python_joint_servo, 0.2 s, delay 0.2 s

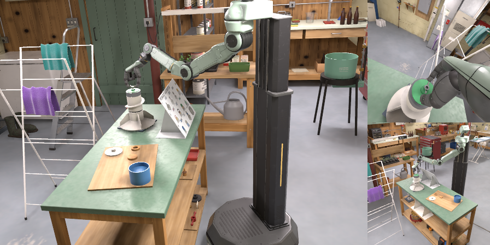R joints 59 53 61 25 -84 -19, 568 -588 287, 11 17 -98, 85 -53 0, 28, tips 19 24 149, 20 89 150, 8 52 80, -14 50 71. Torso joints 704. Base. Camera 888 1737 982, -25 -89 -39, -95 30 -7
arm.servo_j([1.028, 0.926, 1.060, 0.432, -1.462, -0.326])
arm.gripper.move(0.028)
arm.move_thumb(0.019, 0.024, 0.149)
arm.move_index(0.020, 0.089, 0.150)
arm.move_middle(0.008, 0.052, 0.080)
arm.move_ring(-0.014, 0.050, 0.071)
torso.move(0.704)
base.move(0.000, 0.000, 0.000)

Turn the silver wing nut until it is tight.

arm.servo_j([0.975, 0.855, 1.235, 0.316, -1.521, -0.463])
arm.move_thumb(0.019, 0.023, 0.149)
arm.move_index(0.020, 0.088, 0.150)
arm.move_middle(0.008, 0.052, 0.088)
arm.move_ring(-0.013, 0.049, 0.080)
